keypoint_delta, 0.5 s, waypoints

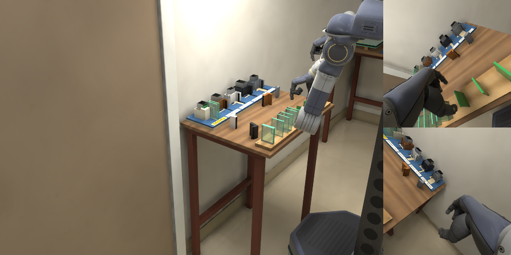R 630 701 2047, 0 100 -1, -90 0 44, 25, tips 15 19 124, 15 75 126, 7 43 74, -10 40 66, -21 39 59. L 461 774 1717, -9 99 -9, 76 1 -65, 38, tips 15 -10 125, 15 -83 125, 7 -43 75, -10 -40 66, -21 -39 60. Base. Camera 880, -2 46 89, 100 3 0

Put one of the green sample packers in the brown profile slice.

R499500500505500498497500502t500500500i500500500m500500500r500500500l500500500 L510509493499499500499499500t500500500i500500501m500500500r500500500l500500500 B500500500
